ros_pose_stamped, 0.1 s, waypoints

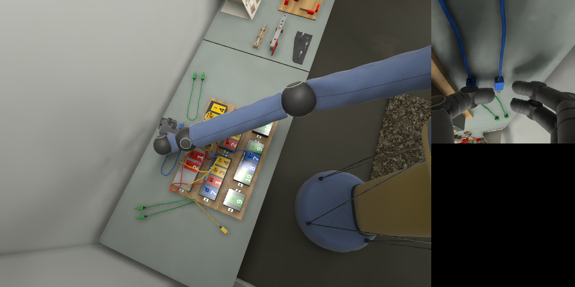R 1011 -288 881, -1 -62 -78, 94 -28 21, 24, tips 0 -24 158, 15 22 160, -15 22 160. Base. Camera 753 169 2005, 6 -32 -95, -100 -5 -5
pose: {position: {x: 1.0114, y: -0.2883, z: 0.8807}, orientation: {x: 0.777, y: 0.536, z: -0.194, w: 0.267}}
gripper: {position: 0.0239}
thumb: {thumb_x: 0.0000, thumb_y: -0.0240, thumb_z: 0.1583}
index: {index_x: 0.0152, index_y: 0.0225, index_z: 0.1602}
middle: {middle_x: -0.0152, middle_y: 0.0223, middle_z: 0.1599}
base: {forward: 0.0000, left: 0.0000, turn_left: 0.000}

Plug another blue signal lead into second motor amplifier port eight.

pose: {position: {x: 1.0223, y: -0.2619, z: 0.8626}, orientation: {x: 0.777, y: 0.536, z: -0.194, w: 0.267}}
thumb: {thumb_x: 0.0000, thumb_y: -0.0242, thumb_z: 0.1584}
index: {index_x: 0.0152, index_y: 0.0228, index_z: 0.1603}
middle: {middle_x: -0.0152, middle_y: 0.0226, middle_z: 0.1600}
base: {forward: 0.0000, left: 0.0006, turn_left: 0.000}
